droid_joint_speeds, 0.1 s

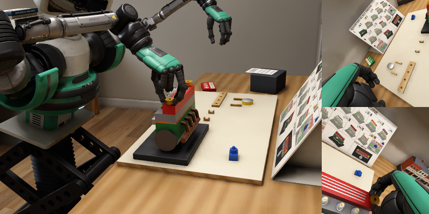R joints 143 51 -103 131 80 -84 88, 464 -114 980, 3 2 -100, 99 -15 2, 15, tips 6 32 123, 24 59 125, 6 66 125, -10 43 56, -22 42 51. L joints 141 94 -96 96 107 -87 -25, 458 471 1022, 0 0 -100, -86 51 0, 35, tips 16 -22 124, 23 -72 125, 6 -72 125, -9 -40 66, -21 -39 60. Torso joints 144. Base. Camera 759 -907 1256, -35 87 -34, 93 36 -6

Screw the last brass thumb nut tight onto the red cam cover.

[0.00, 0.00, 0.00, 0.00, 0.00, 0.00, 0.00, 1.00, -0.074, -0.176, 0.074, 0.019, 0.085, 0.039, 0.002, 0.097, 0.041, 0.000, 0.000, 0.000, 0.000, 0.000, 0.000, 0.00, 0.00, 0.00, 0.00, 0.00, 0.00, 0.00, 0.63, 0.000, 0.000, 0.000, 0.000, 0.000, 0.000, 0.000, 0.000, 0.000, 0.000, 0.000, 0.000, 0.000, 0.000, 0.000, 0.000, 0.000, 0.000, 0.00]
